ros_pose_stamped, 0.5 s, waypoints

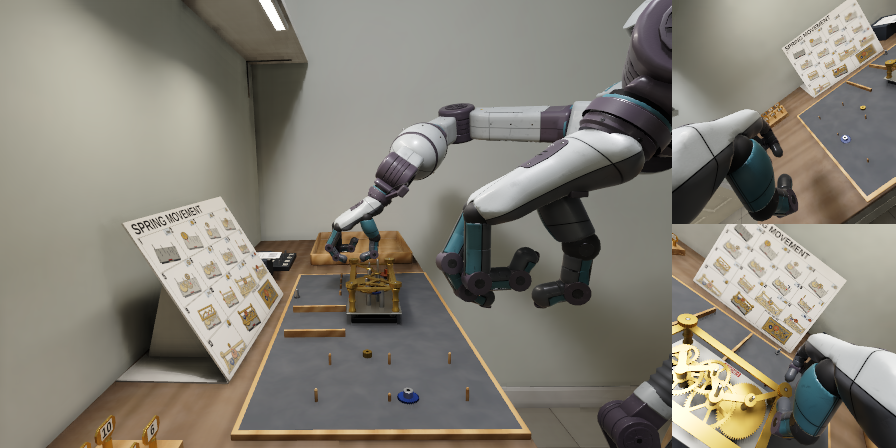R 781 -163 90, 0 0 -100, 100 4 0, 16, tips 24 33 133, 26 83 135, 9 54 93. L 636 473 208, 0 0 -100, -100 9 0, 19, tips 25 -31 133, 25 -85 136, 9 -55 92. Base. Camera 794 851 357, 3 -99 -16, -100 -2 -3
right_pose: {position: {x: 0.7806, y: -0.1634, z: 0.0901}, orientation: {x: -0.692, y: -0.722, z: 0.002, w: 0.001}}
right_gripper: {position: 0.0157}
right_thumb: {thumb_x: 0.0242, thumb_y: 0.0326, thumb_z: 0.1330}
right_index: {index_x: 0.0256, index_y: 0.0832, index_z: 0.1350}
right_middle: {middle_x: 0.0089, middle_y: 0.0541, middle_z: 0.0927}
left_pose: {position: {x: 0.6357, y: 0.4733, z: 0.2083}, orientation: {x: -0.674, y: 0.738, z: 0.000, w: 0.001}}
left_gripper: {position: 0.0185}
left_thumb: {thumb_x: 0.0245, thumb_y: -0.0310, thumb_z: 0.1332}
left_index: {index_x: 0.0252, index_y: -0.0852, index_z: 0.1357}
left_middle: {middle_x: 0.0089, middle_y: -0.0546, middle_z: 0.0924}
base: {forward: 0.0000, left: 0.0000, turn_left: 0.000}

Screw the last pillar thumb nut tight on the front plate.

right_pose: {position: {x: 0.7821, y: -0.1635, z: 0.0901}, orientation: {x: -0.596, y: -0.803, z: 0.002, w: 0.000}}
right_gripper: {position: 0.0155}
right_thumb: {thumb_x: 0.0240, thumb_y: 0.0325, thumb_z: 0.1331}
right_index: {index_x: 0.0255, index_y: 0.0837, index_z: 0.1348}
right_middle: {middle_x: 0.0090, middle_y: 0.0541, middle_z: 0.0923}
left_pose: {position: {x: 0.6356, y: 0.4730, z: 0.2086}, orientation: {x: -0.674, y: 0.738, z: 0.000, w: 0.001}}
left_gripper: {position: 0.0183}
left_thumb: {thumb_x: 0.0244, thumb_y: -0.0308, thumb_z: 0.1332}
left_index: {index_x: 0.0249, index_y: -0.0849, index_z: 0.1352}
left_middle: {middle_x: 0.0089, middle_y: -0.0544, middle_z: 0.0919}
